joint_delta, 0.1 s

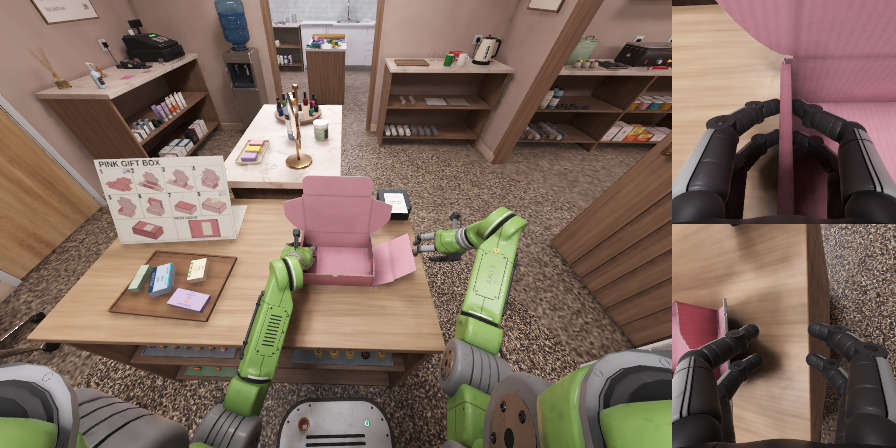R joints 27 -16 75 59 163 128 -145, 539 -298 70, 39 32 -86, -6 -93 -37, 48, tips 18 -32 146, 18 32 146, -18 32 147, -18 -32 146. L joints -16 -27 50 91 146 77 -101, 577 104 35, 77 -2 -64, -7 -100 -5, 6, tips 19 12 146, 18 -9 145, -18 -7 146, -18 14 144. Torso joints 610. Base. Camera 110 -3 658, 69 -1 -73, -2 -100 0

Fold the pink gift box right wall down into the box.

R468480501533512490550499t500499500i500500500m500500500r500500500 L494495475504500449537494t500496498i499506498m499510496r499497498 B500500500
